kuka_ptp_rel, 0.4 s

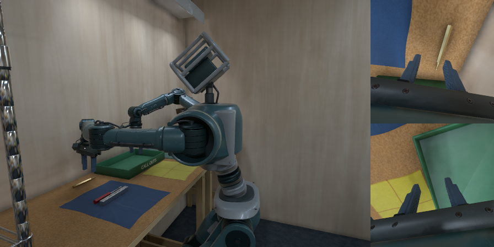R joints 120 36 -119 105 -69 72 -20, 448 -144 121, 1 4 -100, 98 -18 0, 50. L joints 90 8 -90 54 -92 85 -54, 600 40 79, 9 -3 -100, 98 -18 9, 46. Torso joints 349. Base. Camera -114 898 434, 26 -95 -14, -96 -26 -2

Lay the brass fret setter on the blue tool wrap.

R: PTP_REL {A1 -0.03, A2 0.05, A3 -0.02, A4 -0.01, A5 -0.02, A6 -0.02, A7 -0.06}
L: PTP_REL {A1 -2.35, A2 -5.74, A3 -0.47, A4 -11.15, A5 -0.69, A6 -2.89, A7 -5.21}
L: GRIP(48.9)
